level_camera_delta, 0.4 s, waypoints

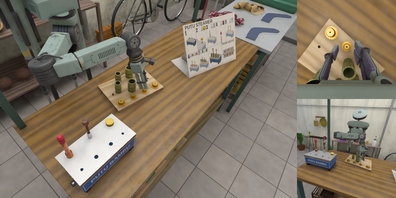R 24 694 729, 29 95 -6, -19 0 -98, 45. Base. Camera 781, 5 75 66, 100 -7 0

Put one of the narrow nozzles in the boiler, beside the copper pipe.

R500527499500500500500 B500500500
